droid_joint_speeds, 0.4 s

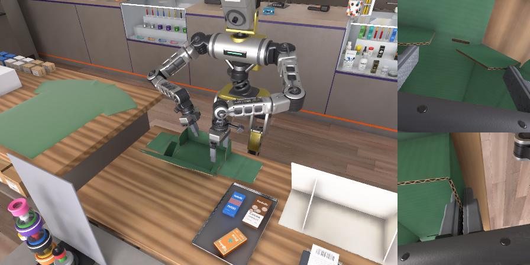R joints 46 41 -66 114 67 -78 -26, 366 -84 57, -1 34 -94, -100 1 2, 3. L joints 75 27 -86 86 75 -85 -31, 489 99 98, 4 -1 -100, 100 -1 4, 108. Torso joints 441. Base. Camera 1355 516 892, -70 -42 -58, -48 87 -4

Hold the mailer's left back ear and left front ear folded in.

[0.00, 0.00, 0.00, 0.00, 0.00, 0.00, 0.00, 1.00, -0.03, 0.08, -0.02, 0.24, -0.08, 0.01, 0.15, 0.26, 0.000, 0.000, 0.000, 0.000]
